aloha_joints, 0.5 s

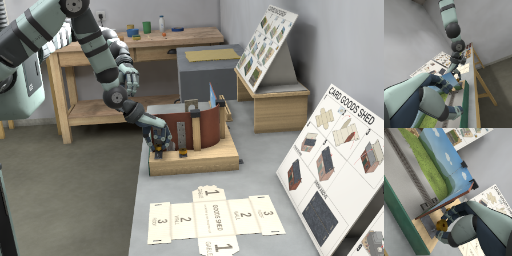R joints 132 -6 24 120 24 29 8, 489 -79 86, 9 -4 -100, 98 17 8, 18, tips 12 21 104, 20 53 105, 5 51 105, -8 36 47. L joints 109 79 68 130 28 -18 -81, 386 141 192, -6 -44 -89, -54 77 -34, 39, tips 13 -13 105, 20 -65 106, 5 -65 106, -8 -34 56. Torso joints 781. Base. Camera 547 -1292 590, 3 94 -35, 100 -6 -5
[1.904, 1.379, 1.191, 2.277, 0.481, -0.315, -1.411, 0.49, 0.013, -0.013, 0.105, 0.020, -0.065, 0.106, 0.005, -0.065, 0.106, -0.008, -0.034, 0.056, 2.299, -0.098, 0.427, 2.102, 0.411, 0.503, 0.141, 0.23, 0.012, 0.021, 0.104, 0.020, 0.053, 0.105, 0.005, 0.051, 0.105, -0.008, 0.036, 0.047, 0.781, 0.000, 0.000, 0.000]

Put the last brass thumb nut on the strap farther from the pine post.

[1.904, 1.380, 1.191, 2.278, 0.481, -0.315, -1.412, 0.49, 0.013, -0.012, 0.105, 0.020, -0.065, 0.106, 0.005, -0.065, 0.106, -0.008, -0.034, 0.056, 2.274, -0.100, 0.416, 2.097, 0.406, 0.524, 0.137, 0.05, 0.013, 0.032, 0.102, 0.019, 0.046, 0.103, 0.006, 0.048, 0.104, -0.008, 0.036, 0.047, 0.781, 0.000, 0.000, 0.000]
